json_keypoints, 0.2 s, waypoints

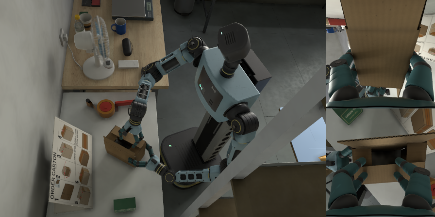R 531 15 207, 27 19 -94, 57 -82 0, 62, tips 19 -39 131, 19 39 131, -19 39 131, -19 -40 130. L 500 61 117, 51 -86 0, 86 51 0, 108, tips 19 63 131, 19 -61 132, -19 -61 132, -19 63 131. Base. Camera 718 558 1489, -28 -44 -85, -91 39 10
{"right": {"points": [498.4, -8.5, 320.5, 507.9, 48.2, 207.5, 554.6, -18.8, 207.4], "thumb": [19.2, -38.8, 131.4], "index": [18.6, 39.0, 131.0], "middle": [-18.6, 39.4, 130.6], "ring": [-18.6, -39.7, 130.3]}, "left": {"points": [439.0, 164.6, 117.3, 555.4, 94.2, 117.5, 445.2, 28.7, 117.4], "thumb": [18.7, 63.1, 130.9], "index": [18.6, -61.3, 131.9], "middle": [-18.6, -61.1, 131.9], "ring": [-18.6, 63.4, 130.6]}, "base": [0.0, 0.0, 0.000]}

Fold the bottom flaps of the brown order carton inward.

{"right": {"points": [523.3, 9.8, 374.0, 534.3, 66.5, 261.1, 580.7, -0.8, 261.5], "thumb": [19.6, -39.4, 131.6], "index": [18.6, 38.6, 131.5], "middle": [-18.6, 39.2, 130.6], "ring": [-18.6, -38.6, 131.3]}, "left": {"points": [438.5, 163.8, 117.4, 548.1, 89.0, 117.6, 450.6, 31.7, 117.8], "thumb": [18.7, 49.3, 134.5], "index": [18.6, -43.1, 135.1], "middle": [-18.6, -43.9, 135.2], "ring": [-18.6, 46.9, 135.4]}, "base": [-0.2, -0.1, 0.000]}
